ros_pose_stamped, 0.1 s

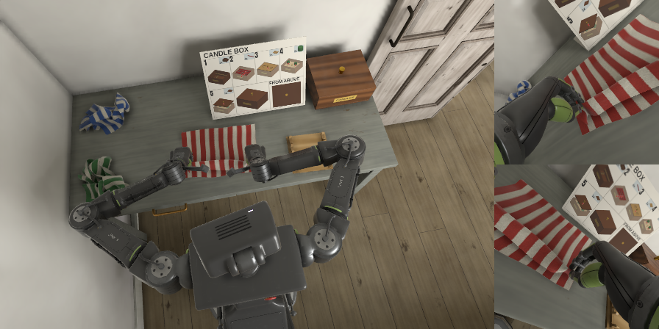R 431 -87 872, 5 0 -100, 100 0 5, 0, tips 17 41 124, 23 56 126, 6 55 126, -10 43 56, -22 42 51. L 470 160 873, 4 -1 -100, -99 11 -4, 0, tips 18 -47 122, 24 -58 126, 5 -51 123, -10 -43 56, -22 -41 51. Base. Camera -38 -5 2052, 36 -5 -93, -18 -98 -2
right_pose: {position: {x: 0.4312, y: -0.0872, z: 0.8724}, orientation: {x: 0.708, y: 0.706, z: 0.016, w: 0.019}}
right_gripper: {position: 0.0000}
right_thumb: {thumb_x: 0.0168, thumb_y: 0.0414, thumb_z: 0.1239}
right_index: {index_x: 0.0235, index_y: 0.0562, index_z: 0.1258}
right_middle: {middle_x: 0.0057, middle_y: 0.0548, middle_z: 0.1259}
right_ring: {ring_x: -0.0101, ring_y: 0.0426, ring_z: 0.0562}
right_little: {little_x: -0.0219, little_y: 0.0416, little_z: 0.0512}
left_pose: {position: {x: 0.4698, y: 0.1603, z: 0.8728}, orientation: {x: -0.668, y: 0.744, z: -0.018, w: 0.013}}
left_gripper: {position: 0.0000}
left_thumb: {thumb_x: 0.0180, thumb_y: -0.0472, thumb_z: 0.1218}
left_index: {index_x: 0.0240, index_y: -0.0582, index_z: 0.1262}
left_middle: {middle_x: 0.0054, middle_y: -0.0512, middle_z: 0.1234}
left_ring: {ring_x: -0.0102, ring_y: -0.0432, ring_z: 0.0561}
left_little: {little_x: -0.0217, little_y: -0.0413, little_z: 0.0512}
base: {forward: 0.0000, left: 0.0000, turn_left: 0.000}

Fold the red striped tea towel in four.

right_pose: {position: {x: 0.4301, y: -0.0874, z: 0.8709}, orientation: {x: 0.707, y: 0.706, z: 0.016, w: 0.019}}
right_thumb: {thumb_x: 0.0178, thumb_y: 0.0595, thumb_z: 0.1166}
right_index: {index_x: 0.0207, index_y: 0.0438, index_z: 0.1207}
right_middle: {middle_x: 0.0051, middle_y: 0.0443, middle_z: 0.1206}
right_ring: {ring_x: -0.0107, ring_y: 0.0421, ring_z: 0.0567}
right_little: {little_x: -0.0215, little_y: 0.0416, little_z: 0.0512}
left_pose: {position: {x: 0.4683, y: 0.1604, z: 0.8710}, orientation: {x: -0.668, y: 0.744, z: -0.017, w: 0.012}}
left_thumb: {thumb_x: 0.0172, thumb_y: -0.0593, thumb_z: 0.1158}
left_index: {index_x: 0.0213, index_y: -0.0453, index_z: 0.1212}
left_middle: {middle_x: 0.0053, middle_y: -0.0455, middle_z: 0.1195}
left_ring: {ring_x: -0.0105, ring_y: -0.0433, ring_z: 0.0562}
left_little: {little_x: -0.0213, little_y: -0.0413, little_z: 0.0512}
base: {forward: 0.0001, left: -0.0002, turn_left: 0.000}
